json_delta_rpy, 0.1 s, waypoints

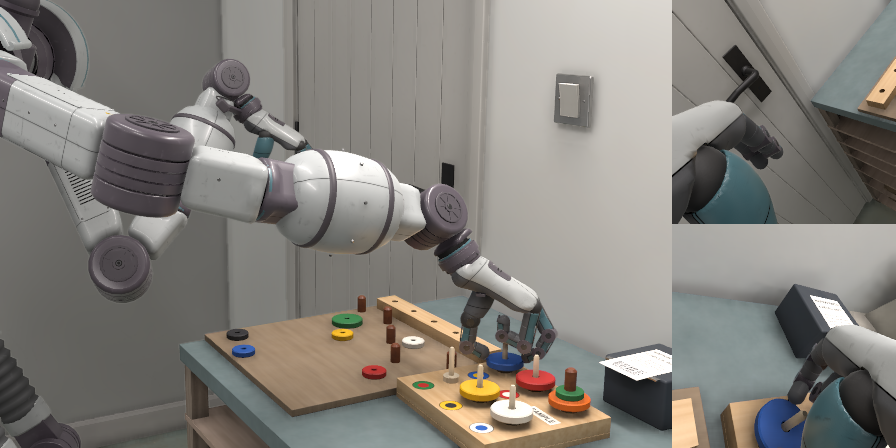R 919 -364 48, 0 -1 -100, 96 -29 0, 29, tips 24 24 136, 24 92 136, 9 55 79. L 561 217 207, 0 0 -100, -100 0 0, 119, tips 21 13 152, 30 -130 154, 6 -130 154. Base. Camera 634 -1710 571, 2 97 -22, 100 -2 0

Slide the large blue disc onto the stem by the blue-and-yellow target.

{"right": {"position": {"x": 0.5, "y": -0.4, "z": -1.5}, "thumb": {"thumb_x": -0.1, "thumb_y": -1.0, "thumb_z": 0.8}, "index": {"index_x": -0.1, "index_y": 0.0, "index_z": 0.7}, "middle": {"middle_x": 0.0, "middle_y": -0.2, "middle_z": 0.6}}, "left": {"position": {"x": 0.3, "y": 0.1, "z": -0.4}}, "base": {"forward": 0.5, "left": 0.3, "turn_left": 0.0}}
